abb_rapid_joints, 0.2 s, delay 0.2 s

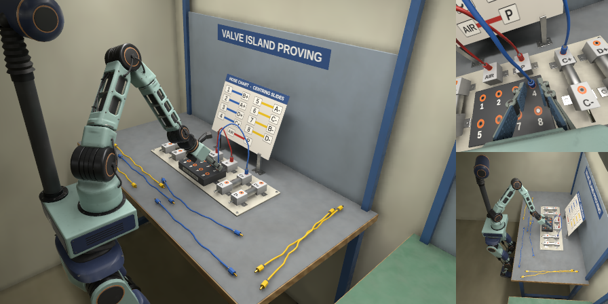R joints -42 41 -29 126 -6 -22 32, 581 114 73, 66 1 -75, 1 -100 -1, 30. Torso joints 421. Base. Camera -257 -981 899, 56 67 -48, 77 -63 2
MoveAbsJ [-42.5,40.7,-29.2,125.6,-6.1,-21.7,32.3], vmax, fine, tool0;
g_MoveTo 29.8;
Set_torso [420.9];
Set_base [0.0,0.0,0.0];

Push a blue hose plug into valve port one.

MoveAbsJ [-49.3,33.0,-33.8,127.5,-2.1,-8.5,31.5], vmax, fine, tool0;
